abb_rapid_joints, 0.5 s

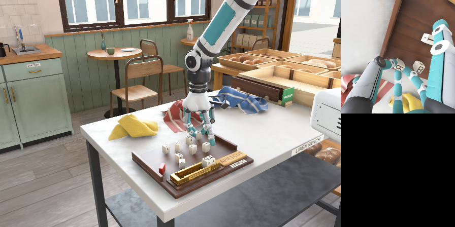R joints -26 55 87 0 38 -47, 590 263 42, 0 0 -100, 28 96 0, 17, tips 0 -17 147, 104 -34 137, 11 16 147, -8 11 146, -102 -34 138. Torso joints 794. Base. Camera -239 643 489, 87 -30 -39, -33 -94 -2
MoveAbsJ [-26.2,55.2,87.2,0.1,37.7,-47.4], vmax, fine, tool0;
g_MoveTo 16.9;
Set_thumb [0.0,-16.7,146.7];
Set_index [103.8,-33.7,136.6];
Set_middle [10.9,15.7,147.2];
Set_ring [-8.3,10.5,145.7];
Set_little [-102.3,-33.7,138.1];
Set_torso [794.2];
Set_base [0.0,0.0,0.0];

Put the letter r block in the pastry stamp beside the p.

MoveAbsJ [-26.8,49.9,90.1,0.0,40.0,-50.7], vmax, fine, tool0;
g_MoveTo 2.2;
Set_thumb [0.0,-12.4,144.9];
Set_index [102.0,-33.3,137.8];
Set_middle [8.4,11.2,145.1];
Set_ring [-7.8,9.9,145.2];
Set_little [-106.3,-35.1,134.1];
